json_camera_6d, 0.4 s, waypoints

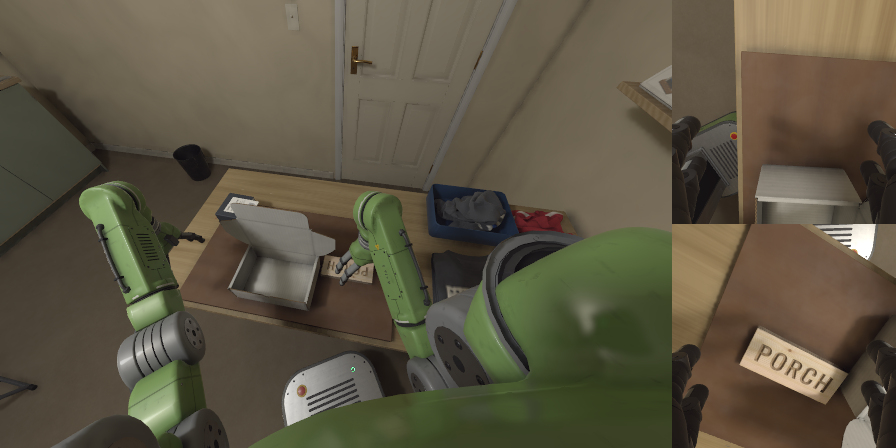R 81 127 642, 0 59 81, -94 26 -19, 126, tips 18 -74 147, 18 74 147, -18 74 147, -18 -74 147. L -449 106 657, 0 59 81, 14 -80 59, 126, tips 18 74 147, 18 -74 147, -18 -74 147, -18 74 147. Base. Camera 1540, 0 -59 -81
{"right": {"position": [0.081, 0.127, 0.642], "rotation": [0.329, 0.762, -0.558, -0.944, 0.265, -0.195], "gripper": 0.126, "thumb": [0.018, -0.074, 0.147], "index": [0.018, 0.074, 0.147], "middle": [-0.018, 0.074, 0.147], "ring": [-0.018, -0.074, 0.147]}, "left": {"position": [-0.449, 0.106, 0.657], "rotation": [-0.990, -0.116, 0.080, 0.141, -0.799, 0.585], "gripper": 0.126, "thumb": [0.018, 0.074, 0.147], "index": [0.018, -0.074, 0.147], "middle": [-0.018, -0.074, 0.147], "ring": [-0.018, 0.074, 0.147]}, "base": [0.000, 0.000, 0.000]}

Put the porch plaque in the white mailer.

{"right": {"position": [0.081, 0.127, 0.641], "rotation": [0.329, 0.763, -0.556, -0.944, 0.266, -0.193], "gripper": 0.126, "thumb": [0.018, -0.074, 0.147], "index": [0.018, 0.074, 0.147], "middle": [-0.018, 0.074, 0.147], "ring": [-0.018, -0.074, 0.147]}, "left": {"position": [-0.449, 0.107, 0.656], "rotation": [-0.990, -0.116, 0.080, 0.141, -0.800, 0.583], "gripper": 0.126, "thumb": [0.018, 0.074, 0.147], "index": [0.018, -0.074, 0.147], "middle": [-0.018, -0.074, 0.147], "ring": [-0.018, 0.074, 0.147]}, "base": [0.039, -0.033, 0.039]}
